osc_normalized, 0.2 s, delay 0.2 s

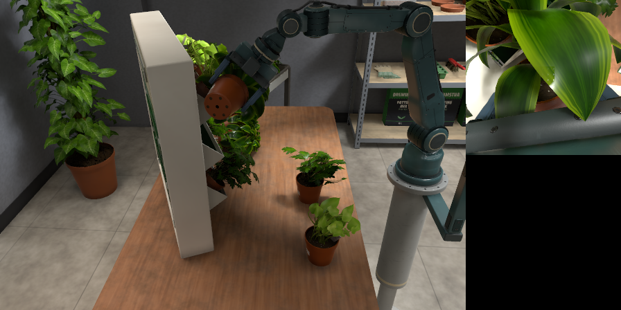R 563 163 503, 66 8 -75, -74 19 -64, 95. Camera 428 1042 878, 13 -84 -53, -99 -12 -5

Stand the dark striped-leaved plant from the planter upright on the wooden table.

[0.000, 0.007, -0.002, 0.000, 0.000, 0.000, -0.63]
